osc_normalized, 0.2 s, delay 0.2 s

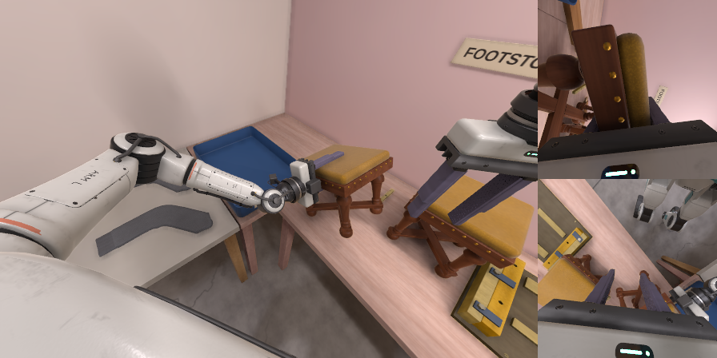R 422 -199 1037, 0 0 -100, -11 99 0, 58. L 618 -39 944, 79 -61 0, 25 33 91, 58. Base. Camera 147 27 1314, 66 23 -72, 33 -94 0

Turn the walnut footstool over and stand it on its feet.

[0.000, 0.000, 0.000, 0.000, 0.000, 0.000, 0.09, -0.042, -0.051, -0.031, 0.174, -0.135, 0.005, 0.25, 0.000, 0.000, 0.000]
